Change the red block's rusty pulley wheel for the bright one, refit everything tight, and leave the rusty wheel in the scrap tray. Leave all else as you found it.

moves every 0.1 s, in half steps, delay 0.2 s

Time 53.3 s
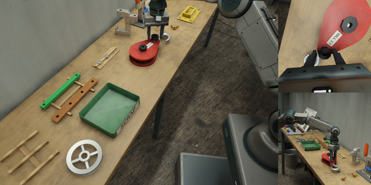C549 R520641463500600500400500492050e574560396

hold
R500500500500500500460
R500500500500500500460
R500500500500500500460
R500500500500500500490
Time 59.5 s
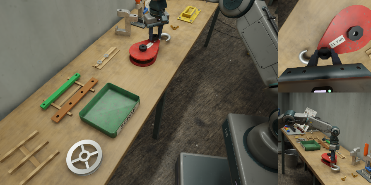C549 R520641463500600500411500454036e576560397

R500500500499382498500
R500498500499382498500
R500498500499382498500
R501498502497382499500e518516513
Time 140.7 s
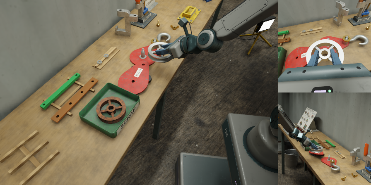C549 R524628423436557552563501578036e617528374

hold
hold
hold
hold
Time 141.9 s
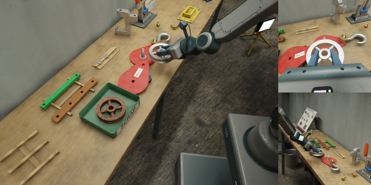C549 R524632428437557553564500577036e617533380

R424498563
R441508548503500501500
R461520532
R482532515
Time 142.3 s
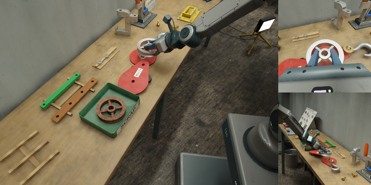C549 R509633440437557552564500577036e606538387

R496534506
R501532497
R501528497
R501530497
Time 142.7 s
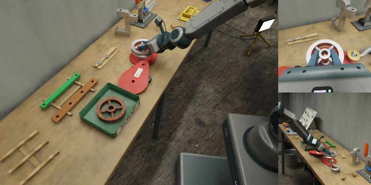C549 R504639444437557553564500577036e601545393

R499530498
R501524497
R501518497
hold
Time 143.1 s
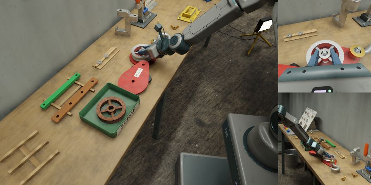C549 R504646444437556553564500577036e601550397

hold
R500504500499500498510
hold
hold
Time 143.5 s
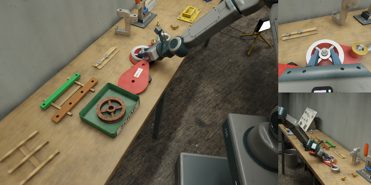C549 R504648444436556553564500577036e601552399

hold
hold
hold
R500502500500500500500
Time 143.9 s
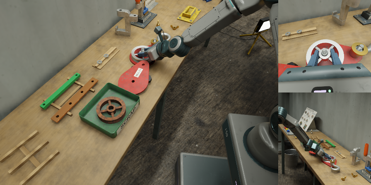C549 R504648444437556553564500577036e601552399

R502500499
hold
hold
hold
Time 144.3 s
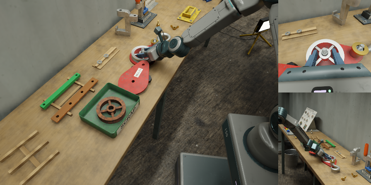C549 R504649444437557553564500577046e601553399

hold
hold
R500500500
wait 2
R500492500
R500482500
R500460500e498466473
R503442503500500500508e501454463
R517442517500504500500
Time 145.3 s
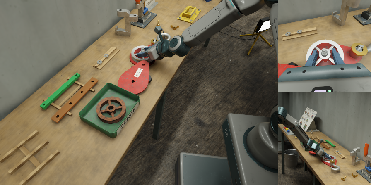C549 R504647444437557553564500577046e601551398

R535456536500508500500
R554474557501512502500
R564484568503516501500
R563494564503516501500
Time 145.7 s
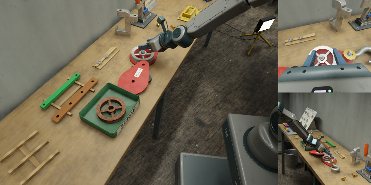C549 R507637448438557554566500575054e603543392

R550500552501512502500
R532504533500508500500
R517502517
R504500505
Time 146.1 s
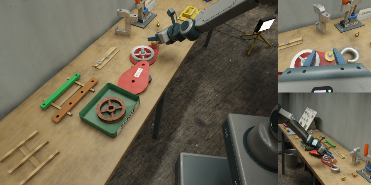C549 R519635460443555561573500568054e609544392

hold
hold
hold
hold
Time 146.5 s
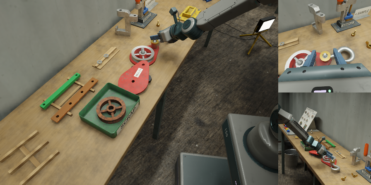C549 R521635462444555562574500567054e610544393

hold
R499504503
R497510503
R494522507
R492528507
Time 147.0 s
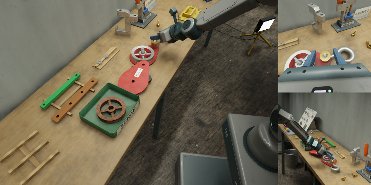C549 R521636462444555562574500567054e610544393

R493532505
R496528501
R500522500
R500512500
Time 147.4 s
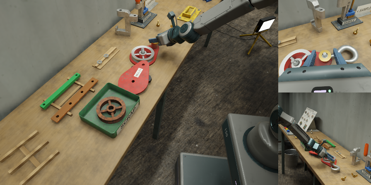C549 R520642464444556562574500567054e609548396

R500506500
hold
hold
R500498500501500502460
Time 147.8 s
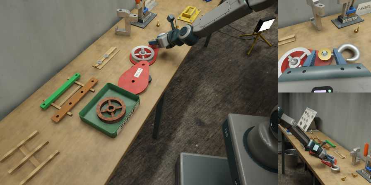C549 R520644464444555562574500567054e609551398

R500498500501500502460
R500500500500500500460
hold
hold
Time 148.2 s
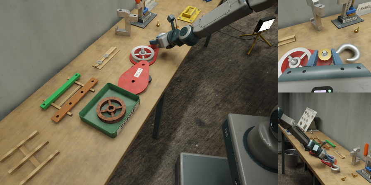C549 R520644464444555562574500567040e610551398

hold
R500492500
R499482498
R499466496
R498458488
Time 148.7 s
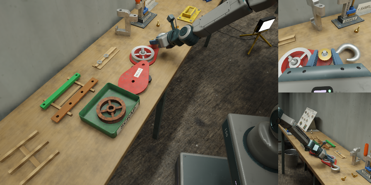C549 R520644464444555562574500567040e610551398

R488468464
R480486437e479468472
R471498413
R470498404
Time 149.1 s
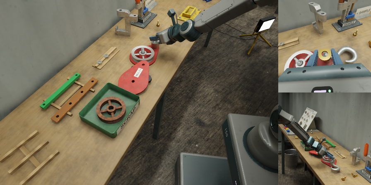C549 R519637461444555562574500567040e609545393

R473498412
R478500431
R486500456
R490500474
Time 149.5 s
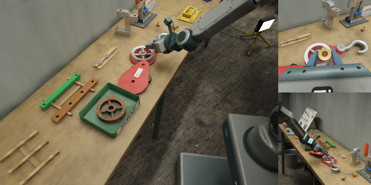C549 R513636443444555562574500567040e603539388

hold
hold
hold
R495500508
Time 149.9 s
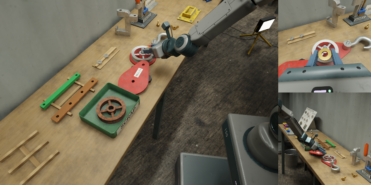C549 R511637436444555562574500567040e600538386

R487502516
R473506531
R464510541
R470522535
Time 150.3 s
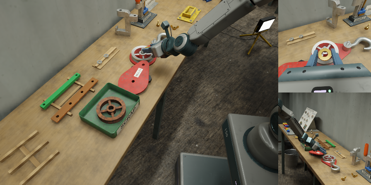C549 R510637438444555562574500567040e600539387

R484534519
R496536506
R500530500
R499520498
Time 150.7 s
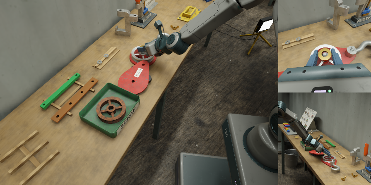C549 R505641444444555562574500567040e596544392

R500512500
R501508502
hold
hold
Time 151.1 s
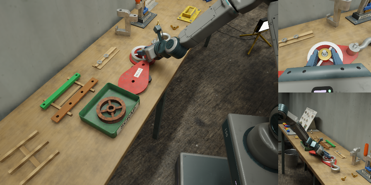C549 R504646444444555562574500567040e595548395

R500502500500500500514
hold
hold
hold
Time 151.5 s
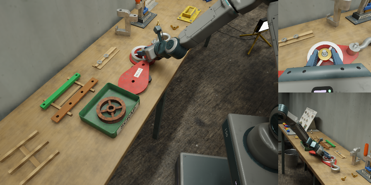C549 R504646444444555562574500567054e595549395

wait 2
R500490500
R502478499
R503458497494500500500
R505444492485498501500
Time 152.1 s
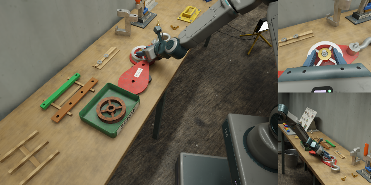C549 R504646444444555562574500567054e595548395

R508446482470494501500
R515462471455490500500
R518474463444488500500
R522478455440486499500
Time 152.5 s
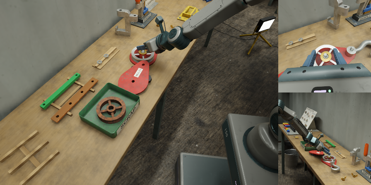C549 R505636443443561555573507568054e598539387

R523476448440486499500
R526476445439486504500e501484480
R530474444444488515500e536500510
R531472447446490527500e561510524
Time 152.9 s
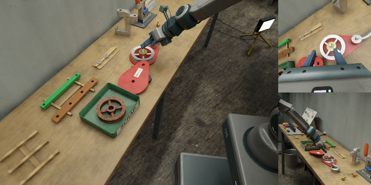C549 R509631434440577522567534566054e595530376

R526468450452494537500e573518530
R519468454457498544500
R517470461461500549500
R515470466463502548500
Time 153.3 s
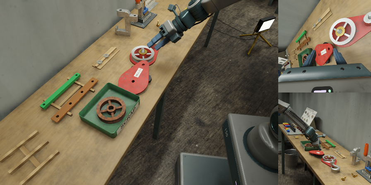C549 R515625423427568490555567551054e605531379

R513476473468502540500
R509480479473502530500
R506488487482500520500
R503494492490500512500
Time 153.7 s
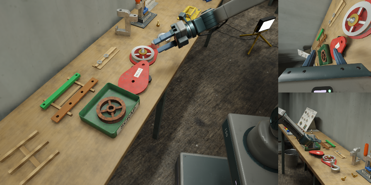C549 R518619417410537478530591530054e620538386

R502496495496500506500
hold
hold
hold
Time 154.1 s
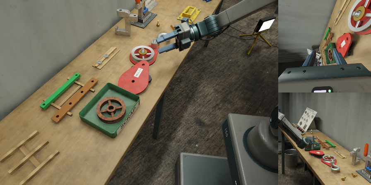C549 R519617415407526475521596521054e624541389

R498510501
R496522500
R490546497e504538533
R485568495
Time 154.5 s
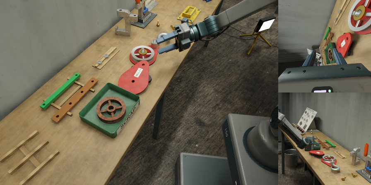C549 R519618415407526475521596521054e624542389

R481584494
R478588493
R476578492500500500500
R475560490
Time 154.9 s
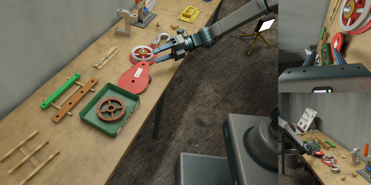C549 R516632414407525475520596521054e624551397

R466538489
R462524489
R457514489
R460510490
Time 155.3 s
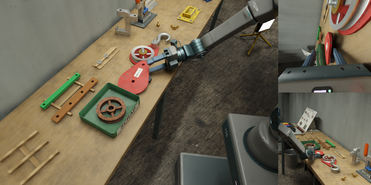C549 R510643412407525475520596521054e620562404

R469506492e486518509
R483506496
R493502498
hold
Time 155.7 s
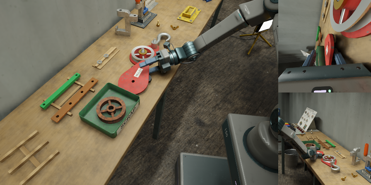C549 R502645410407525475520596521054e616566407

hold
R500500500500500500460
R500500500500500500460
R500500500500500500460
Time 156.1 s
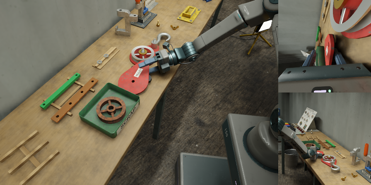C549 R502645410407525475520596521054e616567407

R500498500500500500485
hold
hold
hold
hold
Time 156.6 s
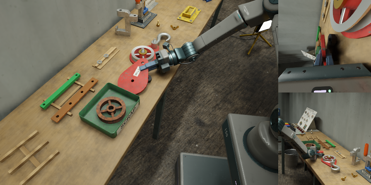C549 R502645410406525475520596520008e616567407

R500492500
R500482500
R501464502
R505452509497502503500
R517454532495504504500
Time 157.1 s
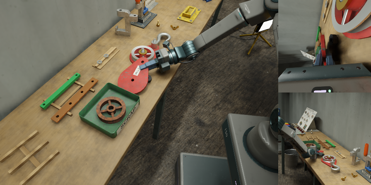C549 R502643410407526475521595522008e615565406

R528466558491508505500
R538476582491510505500
R544482592489512506500
R546484598489512506500e524518508
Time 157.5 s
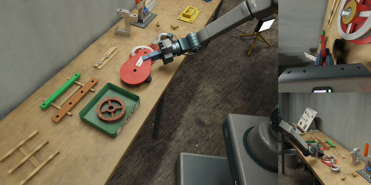C549 R506635418405524478520596517008e617559403

R548484599488514507500
R548484599488514509500
R544484592490512508500
R536486578491510505500
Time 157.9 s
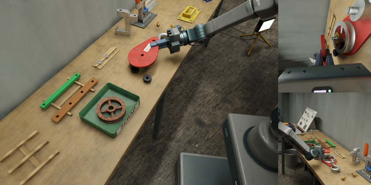C549 R515632438403519485518598508008e621562404

R528488562493508505500
R519490538495506504500
R510494522
hold
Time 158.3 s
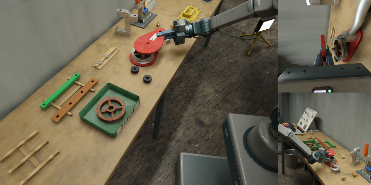C549 R522630453402515490515599502008e623565406

R501498502499500503500
hold
hold
hold
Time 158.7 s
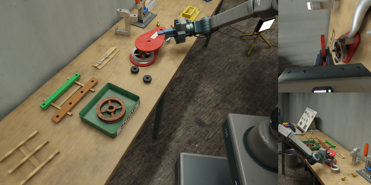C549 R523630455401514491514599501008e623566406

R500498500499500503500
R496500500
R487506499498500501500
R475516497499500498500
R464528495500500496500
R466530496
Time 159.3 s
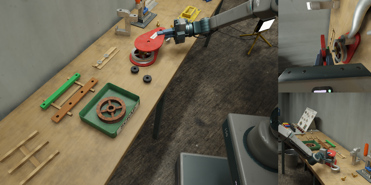C549 R522630455401514491514599501008e622567407

R480524497
R496516500e502516506
R502510499e506514504
R502506499e503510503
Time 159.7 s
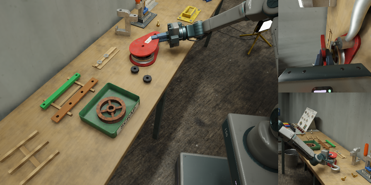C549 R515636454402517491517599501008e618570409

R504504499e504504500
R504500500e504502500
R506500500e506502500
R503504501498498505500e503512503
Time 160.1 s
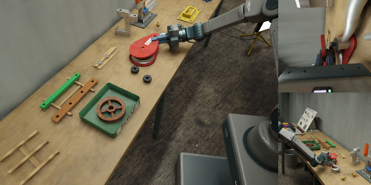C549 R516638455402517491517599502008e618572409

R501512502497496510500e502530510
R500514500497496510500e504534511
R502508499500502506500
R503500497501506504500
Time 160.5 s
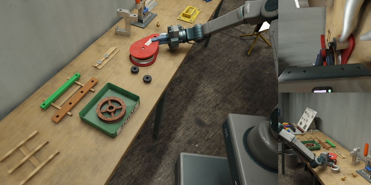C549 R516639455402514489514599501008e619575410

R503500497501508502500
hold
R502502499498498501500
R502504499
